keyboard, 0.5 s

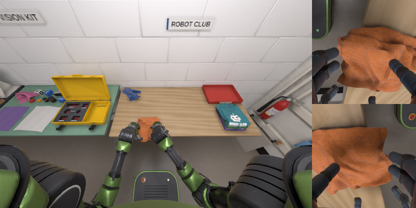R -19 780 329, -21 96 16, -15 13 -98, 77, tips 0 -48 145, 12 46 146, -12 46 146. L -128 784 325, 21 96 17, -17 -13 98, 78, tips 0 49 145, 12 -47 147, -12 -46 147. Base. Head 0 52. Camera 856, 0 79 61, 100 0 0

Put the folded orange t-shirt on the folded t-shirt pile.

R> d5 r2 s41 i17 e1 l1 L> a3 r2 s40 i17 q2 j1 x1
